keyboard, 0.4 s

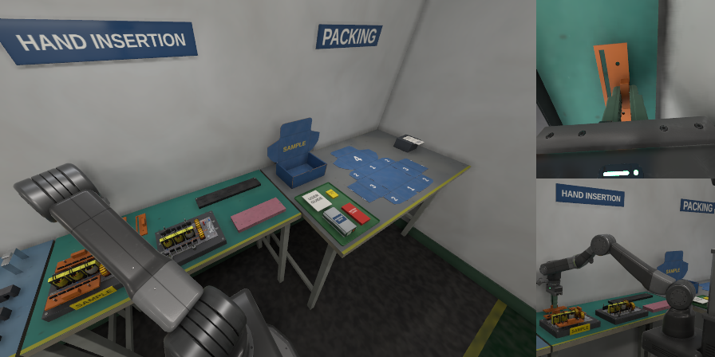R -701 661 532, 0 100 0, -51 0 86, 11. Base. Camera 701, 0 62 78, 100 0 0

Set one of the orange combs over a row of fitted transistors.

> d72 r39 s5 x10
